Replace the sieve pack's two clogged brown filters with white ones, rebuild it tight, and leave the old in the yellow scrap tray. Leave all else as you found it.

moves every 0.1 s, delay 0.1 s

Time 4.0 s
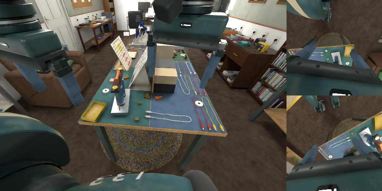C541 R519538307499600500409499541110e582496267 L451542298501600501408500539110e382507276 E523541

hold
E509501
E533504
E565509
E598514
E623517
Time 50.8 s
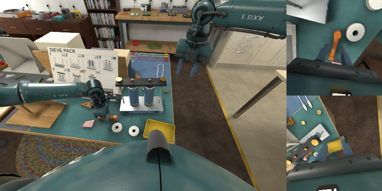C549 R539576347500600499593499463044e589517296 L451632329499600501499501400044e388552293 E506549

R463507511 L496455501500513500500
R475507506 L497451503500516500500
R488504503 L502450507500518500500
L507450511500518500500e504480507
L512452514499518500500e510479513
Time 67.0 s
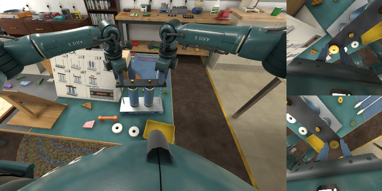C549 R524592352501600500568499574038e579529303 L472591351499600501541502409037e408538310 E506549

R500500500500555500500 L500500500500555500500
R499500500500554500500 L500500500500554501500
R500500500501554500500e499492499 L500500500500555501500
R500500500501554500500 L500500500500554500500
R500500500500555500500 L500500500500554500500e500498501
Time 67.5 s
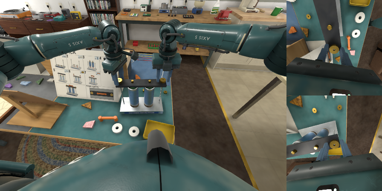C549 R524591352501600501598499480038e578526302 L472591351499600501443501418037e408538309 E506549

R500500500500554500500 L500500500500554501500
R500500500500554500500 L500500500500555501500
R500500499500554500500 L500500500500554500500
R500500500501554500500 L500500500499554500500
R500500500501554500500 L500500500500554501500
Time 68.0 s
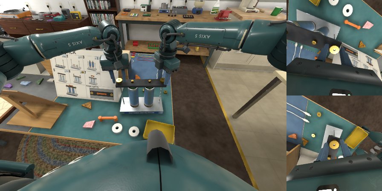C549 R524592352501600500533500406038e578524302 L472591351500600501400500507037e407538309 E506549

R500500500500555500500 L500500500500554501500
R500500500500546500500 L500500500500546500500e500497501
R500500500500525500500 L500500500500525500500
L500500500500507500500
L500500500
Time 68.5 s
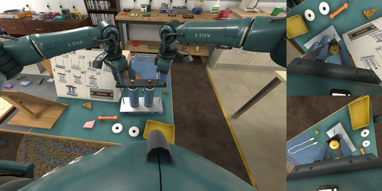C549 R524592352501600500461501408038e577523302 L472591351500600501430499572037e408537309 E506549

R500500500500500500484 L500500500500500500487
hold
hold
hold
R500500500500491500500 L500500500500491500500
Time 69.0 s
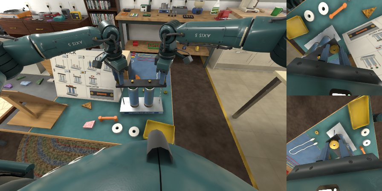C549 R524592352501600500461501408029e577522302 L471591351500600501431499572029e408537309 E506549

R500500500500470500500 L500500500500470500493
R500500500500453500490 L500500500500453500500
R500500500499447500500 L500500500500447499500
R500500500499446500500 L500500500500446499504
R500500500499446500500 L501500500500446499500
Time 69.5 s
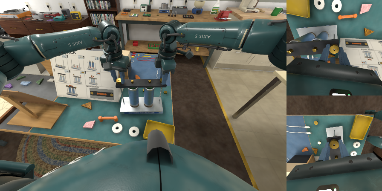C549 R523592352501600500530500405029e578525302 L471591352499600501400499509029e408538309 E506549

R500499500499445500500 L501500500500446499500
R500499500499445500500 L501499500500445499500e499498500
R500499500500446500500 L500499500500445499500
R500499500500446500500 L500499500500446499500
R500499500500446500500 L501499500501446499500
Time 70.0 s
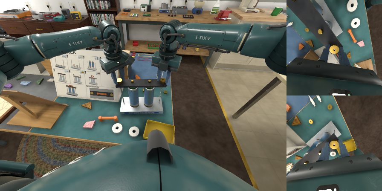C549 R524592352500600500597500477029e579528302 L471591351499600501440500420029e408538309 E506549

R500499500500445500500 L501499500501445500500
R500499500500445500500e500501500 L501499500501446499500
R500499500500446500500 L500499500501446499500
R500499500500446500500 L500499500500445499500e499498500
R500499500500446500500 L500499500500446500500
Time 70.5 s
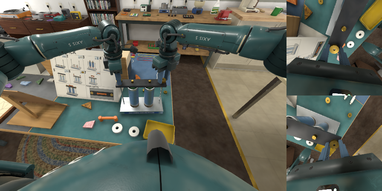C549 R524592352500600500570500571029e579529303 L471591351499600501538501407029e408538309 E506549

R500499500500445500500 L500499500500446500500
R500499500500445500500 L500499500501445500500
R500499500500446500500 L500499500501445500500
R500499500500446500500 L500499500500445500500
R500499500500446499500 L500499500500446499500
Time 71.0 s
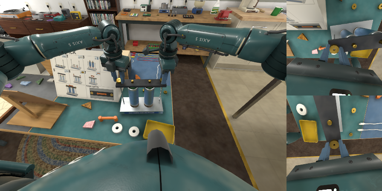C549 R523592352500600501475500597029e580531303 L471591351499600501599501485029e408538309 E506549

R500499500500445499500 L501499500500446499500e499498500
R500499500499445500500 L500499500500446500500
R500499500499446500500e499498500 L501499500500446500500
R500499500500446499500 L501499500500445500500
R500499500500445499500 L501499500500445500500
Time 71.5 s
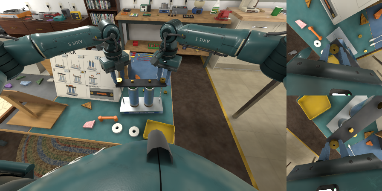C549 R524591352500600500404500529029e580531303 L471590351499600501564500577029e408538310 E506549

R500499500499445500500 L501499500501446499500
R500499500499446500500 L501499500501446499500
R500499500500455500500 L500499500500454499500
R500499500500475500500 L500500500500475500504
hold
